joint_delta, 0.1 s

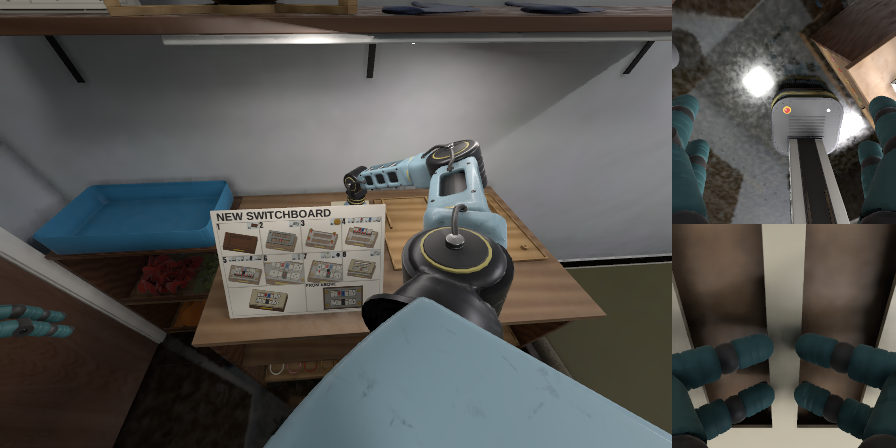R joints 75 83 -108 75 -83 57 -48, 381 -574 6, 0 0 -100, -77 -63 0, 12, tips 19 -14 109, 19 14 109, -19 14 109, -19 -14 109. L joints 117 30 -114 84 -66 84 -42, 522 142 271, 0 0 -100, 0 -100 0, 112, tips 19 66 131, 19 -66 131, -19 -66 131, -19 66 131. Torso joints 703. Base. Head -54 46. Camera 101 -67 625, 40 -57 -72, -81 -58 0

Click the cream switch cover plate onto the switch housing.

R498497499495503499498496t500502498i500497497m500496497r500503497 L499498500498500500500500 B500500500 E501500
